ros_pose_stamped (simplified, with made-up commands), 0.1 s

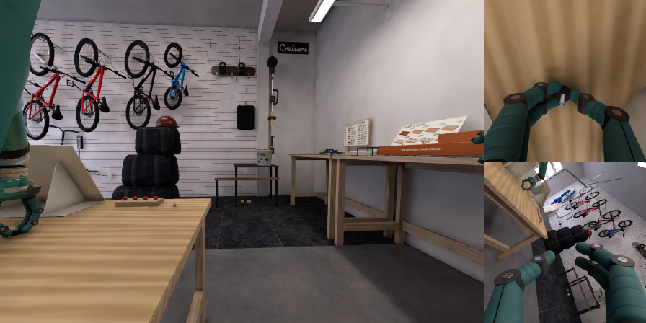R 661 -158 863, -2 100 4, 43 -2 90, 28, tips 0 -23 146, 12 23 147, -12 21 147. L 165 838 637, 1 -1 -100, -89 -45 0, 10, tips 0 14 144, 12 -13 146, -12 -14 146. Base. Head 34 3. Camera 159 51 852, 82 56 -5, 56 -83 0
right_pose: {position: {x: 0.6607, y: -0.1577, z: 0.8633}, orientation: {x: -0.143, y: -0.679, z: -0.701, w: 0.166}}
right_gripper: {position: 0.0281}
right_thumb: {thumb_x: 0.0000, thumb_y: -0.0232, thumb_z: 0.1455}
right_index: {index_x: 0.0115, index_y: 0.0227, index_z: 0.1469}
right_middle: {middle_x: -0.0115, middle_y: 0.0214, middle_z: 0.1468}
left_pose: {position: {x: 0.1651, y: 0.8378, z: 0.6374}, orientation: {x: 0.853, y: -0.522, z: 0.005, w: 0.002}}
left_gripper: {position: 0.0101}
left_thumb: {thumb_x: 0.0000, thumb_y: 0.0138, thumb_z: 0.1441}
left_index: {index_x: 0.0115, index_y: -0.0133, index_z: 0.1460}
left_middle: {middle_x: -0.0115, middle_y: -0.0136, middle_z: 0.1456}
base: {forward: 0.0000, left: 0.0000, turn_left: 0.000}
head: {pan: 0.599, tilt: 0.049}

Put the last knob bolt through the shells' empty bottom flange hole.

right_gripper: {position: 0.0282}
right_thumb: {thumb_x: 0.0000, thumb_y: -0.0236, thumb_z: 0.1456}
right_index: {index_x: 0.0115, index_y: 0.0226, index_z: 0.1468}
right_middle: {middle_x: -0.0115, middle_y: 0.0218, middle_z: 0.1469}
left_pose: {position: {x: 0.1651, y: 0.8378, z: 0.6424}, orientation: {x: 0.853, y: -0.522, z: 0.005, w: 0.002}}
left_gripper: {position: 0.0000}
left_thumb: {thumb_x: 0.0000, thumb_y: -0.0139, thumb_z: 0.1281}
left_index: {index_x: 0.0115, index_y: 0.0094, index_z: 0.1349}
left_middle: {middle_x: -0.0115, middle_y: 0.0082, middle_z: 0.1357}
base: {forward: -0.0002, left: 0.0002, turn_left: 0.000}
